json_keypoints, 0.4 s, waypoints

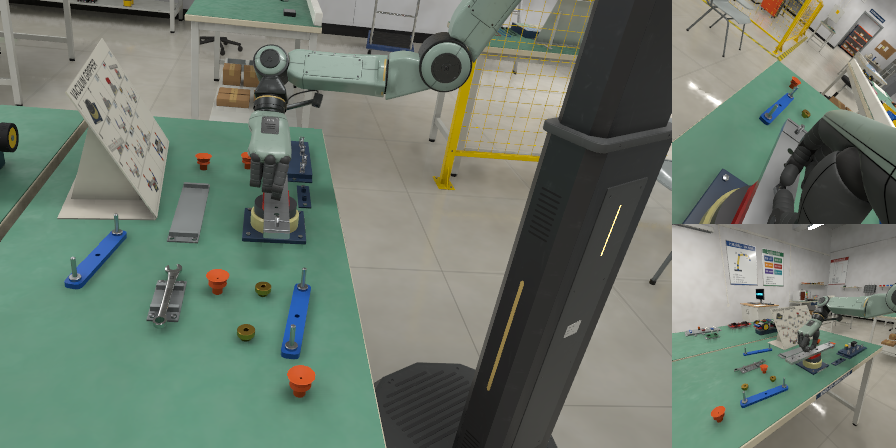R 272 448 891, -5 2 -100, -86 50 5, 0, tips 22 42 129, 24 68 131, 8 53 83, -13 49 74. Base. Camera -645 1004 1432, 69 -54 -48, -56 -82 11
{"arm": {"points": [277.7, 445.5, 1010.6, 280.7, 443.1, 890.2, 263.5, 453.1, 891.3], "thumb": [22.1, 41.8, 128.6], "index": [24.4, 67.9, 131.3], "middle": [8.0, 52.8, 83.0], "ring": [-13.3, 49.2, 74.1]}, "base": [0.0, 0.0, 0.000]}

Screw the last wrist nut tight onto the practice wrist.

{"arm": {"points": [277.4, 441.4, 1008.5, 278.7, 437.4, 888.1, 268.8, 455.0, 889.2], "thumb": [23.1, 49.8, 124.6], "index": [26.4, 58.9, 126.4], "middle": [8.0, 52.8, 81.0], "ring": [-13.3, 50.4, 71.2]}}
